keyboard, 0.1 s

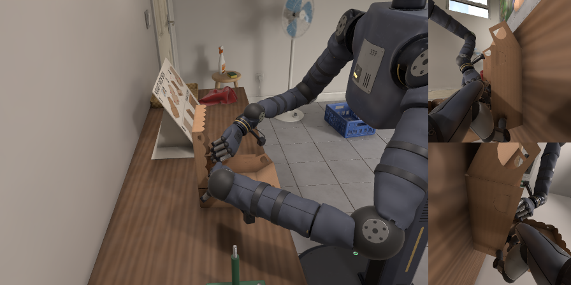R -43 571 890, -88 47 -6, 6 -3 -100, 0, tips 18 38 106, 19 50 108, 7 45 62, -10 42 56, -22 42 51. L -34 590 744, -54 72 44, -59 4 -81, 30, tips 16 -16 107, 16 -78 108, 6 -44 75, -10 -40 66, -21 -39 60. Base. Camera 636, -2 50 87, 100 5 0

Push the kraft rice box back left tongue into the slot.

L> w1
